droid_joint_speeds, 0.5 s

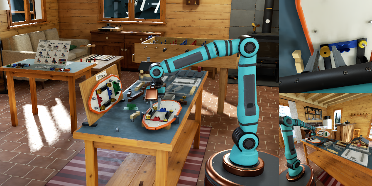R joints 5 0 110 0 70 -75, 638 -49 63, 0 0 -100, -94 34 0, 34. Base. Camera 965 1904 735, -11 -95 -28, -99 12 0

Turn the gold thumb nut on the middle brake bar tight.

[0.00, 0.00, 0.00, 0.00, -0.01, -0.99, 0.98, 0.000, 0.000, 0.000]
